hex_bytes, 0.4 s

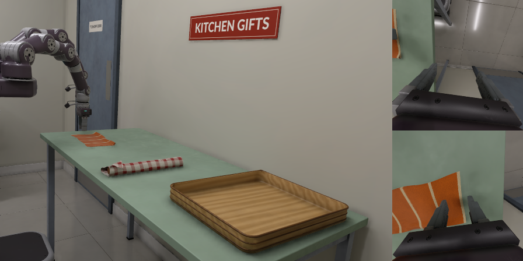R -640 400 1922, 0 100 0, -57 0 83, 47. L -726 323 2133, 0 100 0, -56 0 83, 94. Base. Camera 444, 2 18 98, 100 -8 0

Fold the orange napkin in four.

8187EE9508518157E6805800800800800800800006800800800
